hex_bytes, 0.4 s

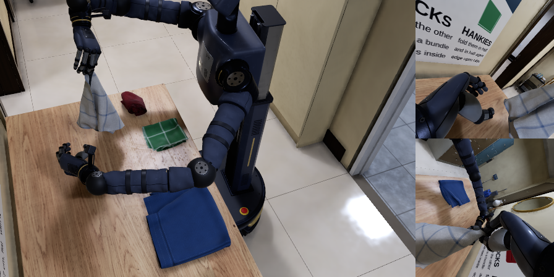R -342 853 1048, -26 89 -37, 65 -13 -75, 0, tips 17 45 123, 23 52 126, 8 49 126, -13 47 122, -27 48 109. L -378 1060 893, -4 35 94, 100 0 4, 42, tips 15 -19 124, 21 -75 125, 4 -75 125, -12 -76 122, -28 -78 109. Base. Camera 2046, 5 74 67, 100 -6 0

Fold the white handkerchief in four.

80B7B47F156177C83AFFF800800800800800800800800800800800800800800800800800800800800800917800800800800800800800800800800800800800800800800800800
